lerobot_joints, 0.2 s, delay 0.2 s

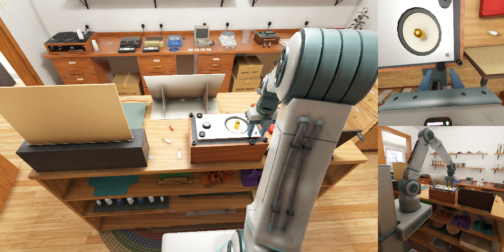R joints 13 20 -8 111 4 49 -23, 491 -151 194, 1 0 -100, 0 -100 0, 42. Torso joints 601. Base. Head -3 45. Camera 5 146 735, 71 -4 -71, -5 -100 0
{"j1.pos": 12.5, "j2.pos": 20.1, "j3.pos": -8.4, "j4.pos": 110.7, "j5.pos": 4.2, "j6.pos": 49.2, "j7.pos": -23.4, "grip.pos": 38, "t1.pos": 601.4, "forward.pos": 0.0, "left.pos": 0.0, "turn_left.pos": 0.0, "pan.pos": -2.9, "tilt.pos": 45.0}

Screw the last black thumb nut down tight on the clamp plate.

{"j1.pos": 13.0, "j2.pos": 23.9, "j3.pos": -7.8, "j4.pos": 113.9, "j5.pos": 5.1, "j6.pos": 42.2, "j7.pos": -24.2, "grip.pos": 38, "t1.pos": 601.4, "forward.pos": 0.1, "left.pos": 0.0, "turn_left.pos": 0.0, "pan.pos": -2.9, "tilt.pos": 45.0}
